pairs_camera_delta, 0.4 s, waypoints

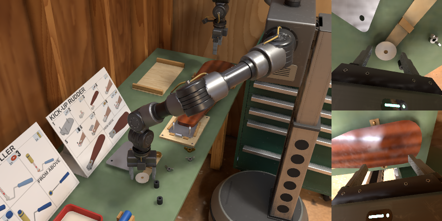R 278 -340 2023, -1 81 59, 32 -56 76, 110. L -92 262 1499, 0 81 59, 100 1 -1, 76. Base. Camera 1124, 0 -81 -59

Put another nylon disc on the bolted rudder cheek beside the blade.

R: position x=+0 y=+0 z=+0 rotation rx=-0.1 ry=-0.1 rz=+0.1 | L: position x=+0 y=+1 z=+1 rotation rx=+0.0 ry=+0.0 rz=+0.1 grip=-40 | base forward=+0 left=+0 turn_left=+0.0
